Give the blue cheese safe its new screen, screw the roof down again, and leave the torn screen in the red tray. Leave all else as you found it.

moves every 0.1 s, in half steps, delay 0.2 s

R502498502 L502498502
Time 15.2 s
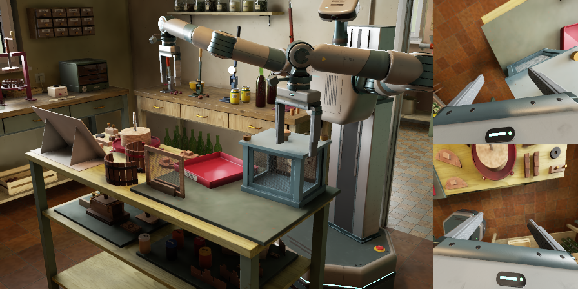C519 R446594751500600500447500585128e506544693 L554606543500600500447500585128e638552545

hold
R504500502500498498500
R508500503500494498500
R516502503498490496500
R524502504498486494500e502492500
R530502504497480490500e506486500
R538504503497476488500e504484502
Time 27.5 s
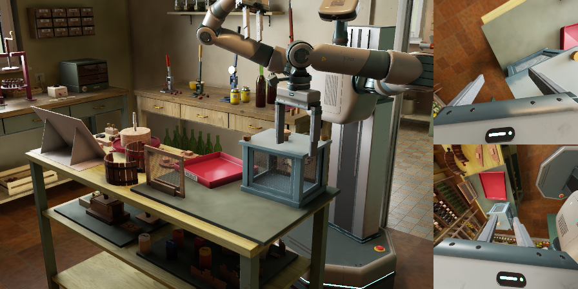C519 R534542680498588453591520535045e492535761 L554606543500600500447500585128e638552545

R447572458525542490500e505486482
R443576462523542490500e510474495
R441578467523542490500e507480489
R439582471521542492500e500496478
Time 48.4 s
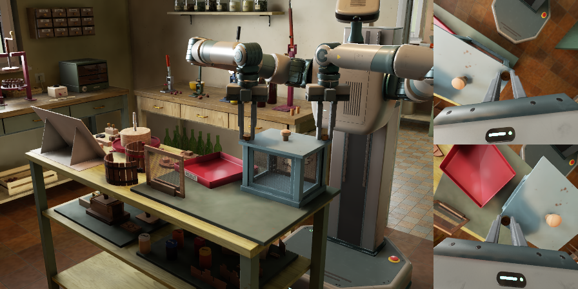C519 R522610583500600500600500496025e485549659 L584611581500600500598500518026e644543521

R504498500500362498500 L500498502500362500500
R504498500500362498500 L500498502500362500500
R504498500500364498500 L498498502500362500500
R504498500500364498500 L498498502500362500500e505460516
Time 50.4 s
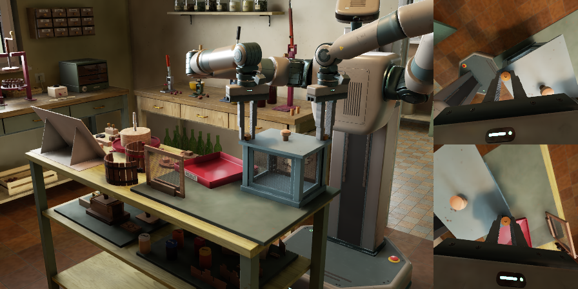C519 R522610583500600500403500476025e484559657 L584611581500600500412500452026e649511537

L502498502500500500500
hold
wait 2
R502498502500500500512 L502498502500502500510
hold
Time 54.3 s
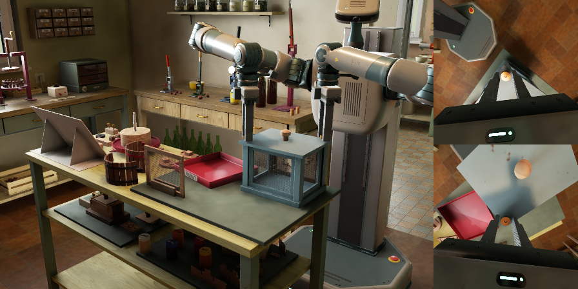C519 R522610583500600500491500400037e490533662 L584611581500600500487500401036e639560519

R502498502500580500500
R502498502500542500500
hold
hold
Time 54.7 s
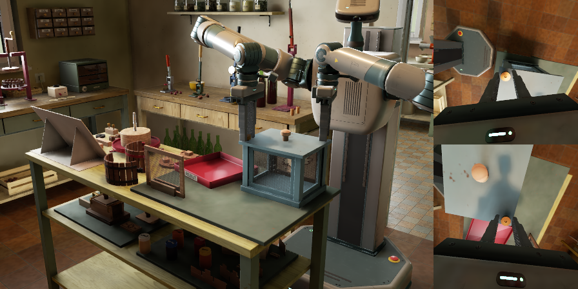C519 R522610583500600500435500424037e492529662 L584611581500600500461500408036e638561519

hold
R502498500500500500478 L500498502500500500479
hold
hold
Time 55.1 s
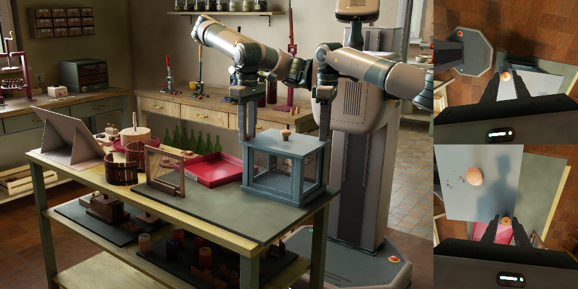C519 R522610583500600500432500427037e492529662 L584611581500600500461500408036e638561519

R502498502
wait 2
R502498502500498500500 L502498500500498502500
R502498502500476500500 L502498500500478502500
R502498502500448500500 L502498500500450500500
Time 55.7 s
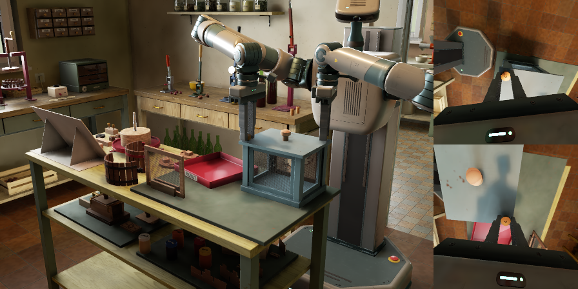C519 R522610583500600500432500427026e492529662 L584611581500600500461500408024e638561519

R502498502500416500500 L502498500500416500500
R502498502500390500500 L502498500500390500500
R502498502500374500500 L502498502500374500500e514468501
R502498500500366500500e490532495 L502498502500368500500
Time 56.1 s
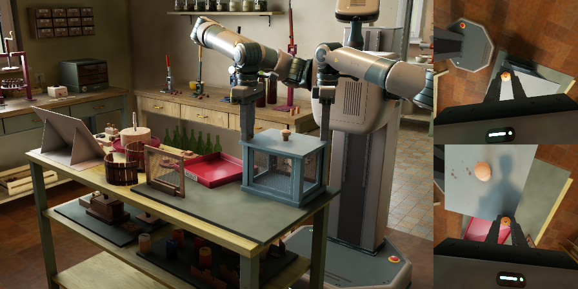C519 R522610583500600500458500409026e490532661 L584611581500600500490500400024e639558519

R502498500500364500500 L502498502500366500500
R502498500500364500500 L502498502500366500500
R502498500500364500500 L502498502500364500500
R502498500500362500500 L500498502500364500500e510462505
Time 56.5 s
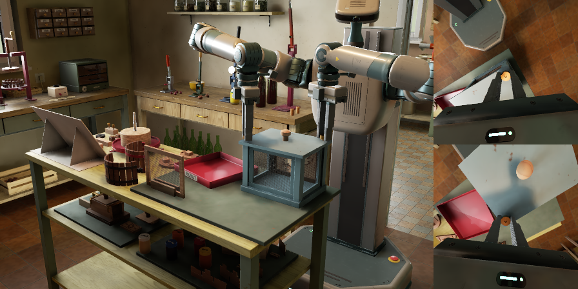C519 R522610583500600500532500405026e488537661 L584610581500600500561500421024e642552520

R502498500500362500500 L500498502500364500500
R502498500500362500500 L500498502500364500500
R502498500500364500500e495526492 L500498502500364500500
R502498500500364500500 L500498502500364500500e509462509
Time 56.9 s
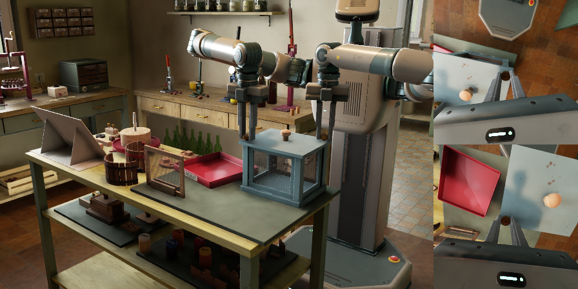C519 R522610584500600500590500456026e486542661 L584610581500600500599500486024e643546521

R502498500500362500500 L500498502500364500500
R502498500500362500500 L500498502500366500500
R504498500500362500500 L500498502500366500500e507460513
R504498500500364500500 L500498502500364500500
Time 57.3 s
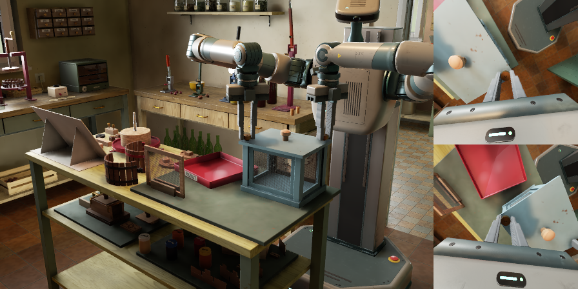C519 R522610584500600500595500532026e485546660 L584610581500600500581500559024e645540522

R504498500500364500500 L500498502500364500500
R504498500500362500500e497522492 L500498502500364500500
R504498500500362500500 L498498502500364500500
R504498500500362500500 L498498500500364500500e504458520
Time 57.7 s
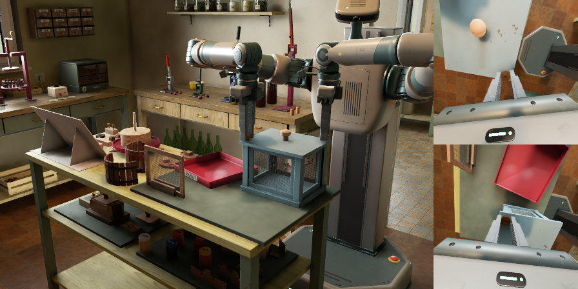C519 R522610583500600500545500589026e485551659 L584610581500600500517500599024e647533525

R504498500500362500500 L498498500500364500500
R504498500500362500500 L498498500500366500500
R504498502500362500500e499518492 L500498500500366500500e506456524
R504496502500364500500 L500498500500364500500
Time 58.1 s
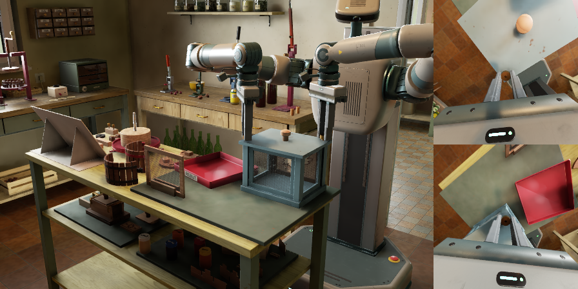C519 R522610583500600500469500595026e484554658 L584610581500600500443500582024e648526528

R504496502500364500500 L500496500500364500500
R504496502500362500500 L500496500500364500500
R504494502500362500500 L500496500500364500500e505450532
R504494502500366500500 L500494500500368500500
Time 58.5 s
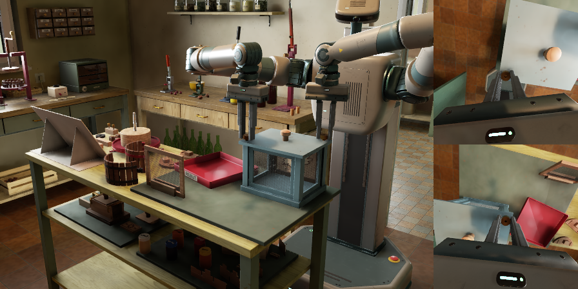C519 R522610583500600500411500546026e484557658 L584610581500600500402500519024e649518532

R502494502500398500500e502506494 L500494500498400500500
R502494502500440500500 L502494500498442500500
hold
L502494500500492500500
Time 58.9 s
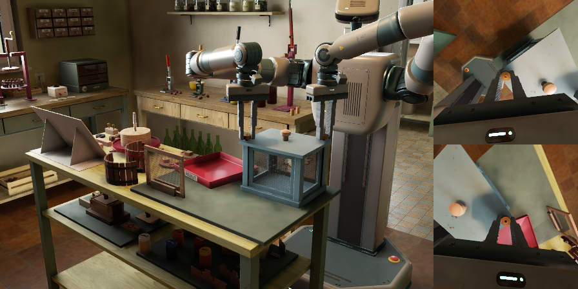C519 R522610583500600500402500479026e484559657 L584610581500600500412500453024e649511537

hold
hold
R502498502 L502498502
hold
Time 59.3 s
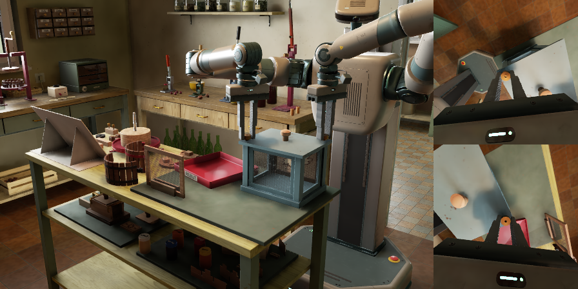C519 R522610583500600500404500473026e484559657 L584610581500600500415500448024e649510537

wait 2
R502498502500500500511 L502498502500500500512
R502496502
L502496500
hold
R502498502500506500500 L500498500500506500500
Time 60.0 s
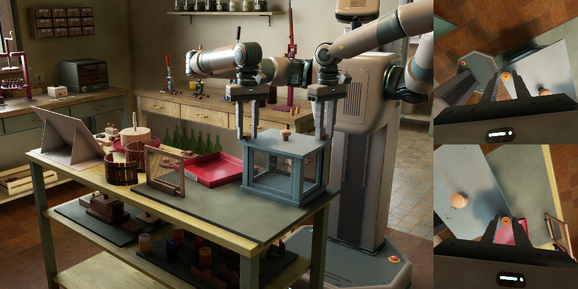C519 R522610583500600500404500473037e484559657 L584610581500600500415500448036e649510537

R502498502500530500500 L500498502500530500500
R502498502500560500500 L502500502500560500500
R500500502500592500500 L502500502498592500500
R502500500500612500500 L502500500500612500500e496544470
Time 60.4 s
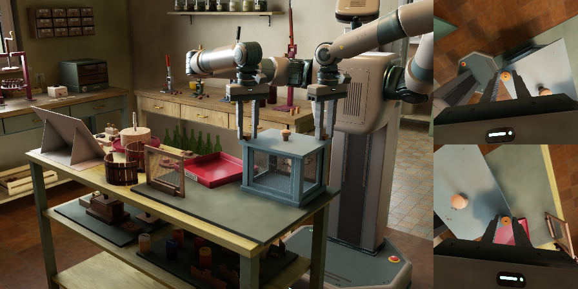C519 R522610583500600500402500481037e484558657 L584610581500600500410500456036e649512536

R502500500500624500500 L502500500500624500500
R502498502500630500500e502484502 L502500502500628500500
R502498502500632500500 L500500502500630500500
R502498502500632500500 L502498502500632500500
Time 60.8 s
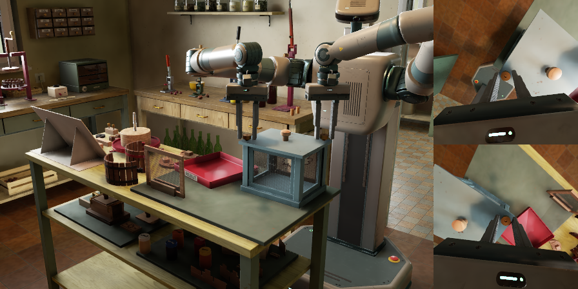C519 R522610583500600500410500543037e484557658 L584610581500600500401500517036e649520531

R502498502500632500500e502480504 L500498502500632500500e492546477
R500498502500632500500 L502498500500632500500
R500496502500632500500 L502500502500630500500
R502498502500632500500 L502500502498630500500
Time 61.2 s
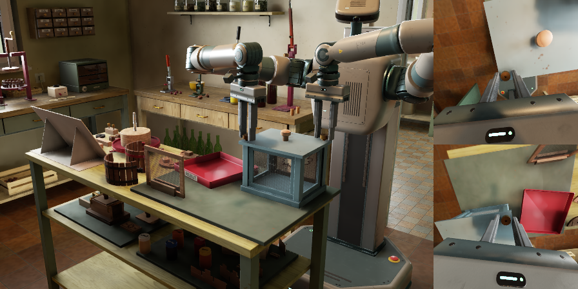C519 R522610583500600500463500593037e484553658 L584610581500600500439500579036e648527527

R502498500500632500500e504480504 L500500502498632500500e491542483
R502498500500630500500 L500498502500632500500
R502498502498630500500 L502498502500632500500
R502498502498632500500 L502498500500630500500
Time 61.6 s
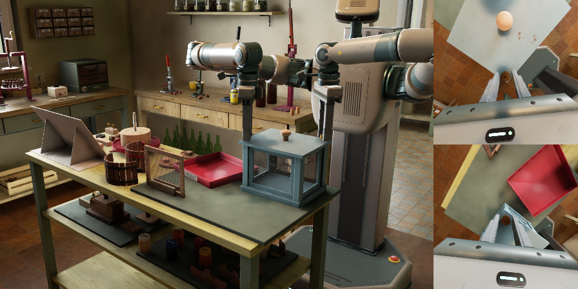C519 R522610583500600500537500593037e485549659 L584610581500600500510500600036e646534524

R500498502500632500500e504476504 L502498500500630500500e493540487
R500498502500632500500 L500498502500630500500
R502498500500632500500 L500498502498632500500
R502498502500622500500 L502500502498622500500
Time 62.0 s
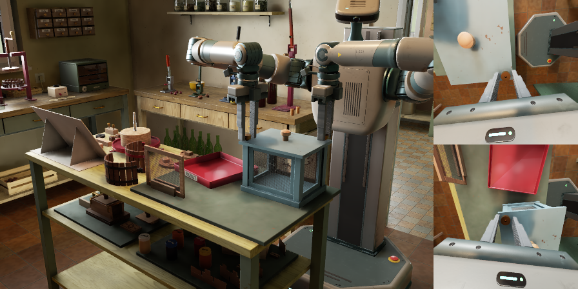C519 R522610583500600500590500543037e486546660 L584610581500600500575500566036e645541522

R502498502500586500500 L502500502500586500500
L502500502500546500500
hold
hold
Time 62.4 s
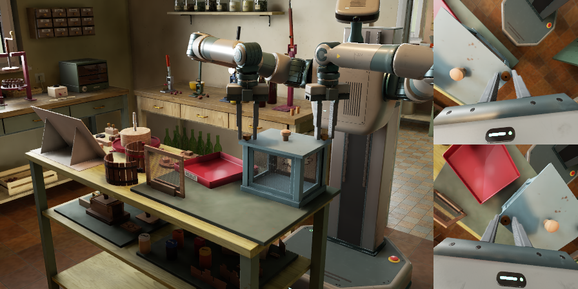C519 R522610583500600500598500482037e486543660 L584610581500600500599500510036e643546521

hold
R502498502500500500478 L500498500500500500478
hold
hold
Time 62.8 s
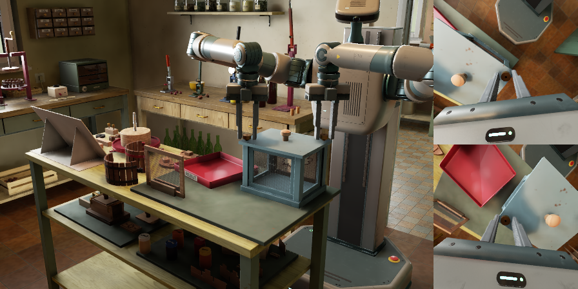C519 R522610583500600500598500478037e486543660 L584610581500600500600500506036e643546521

hold
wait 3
R502498502500482500500 L500498500500482500500e504490502
R502498502500456500500 L500498500500456500500
R502498502500422500500 L500498500500420500500
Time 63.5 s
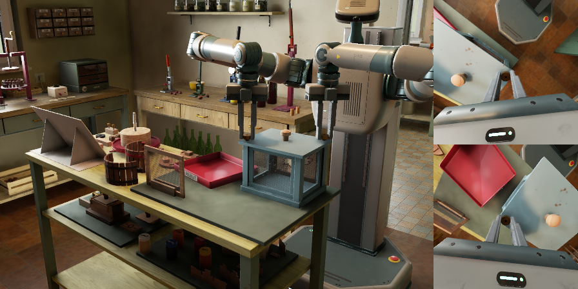C519 R522610583500600500598500478025e486543660 L584610581500600500600500506026e643546521

R502498502500392500500e496520494 L500498500500390500500
R502498500500372500500 L500498500500370500500
R502498500500362500500 L502498502500362500500
R502498502500358500500 L502498502498360500500e511458511
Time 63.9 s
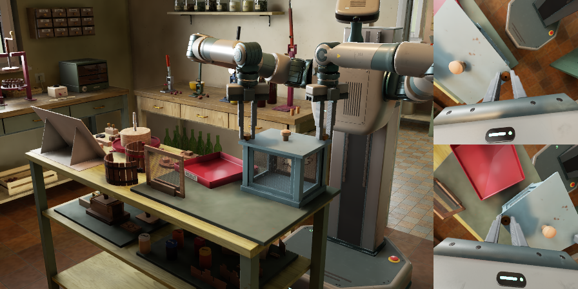C519 R522610583500600500597500524025e486546660 L584610581500600500587500550026e645541522

R502498502500358500500e496526494 L502498502500358500500
R502498502500358500500 L502498502500358500500
R502498502500358500500 L502498502500358502500
R502498500500358500500e498522494 L502498502500358500500e508456519
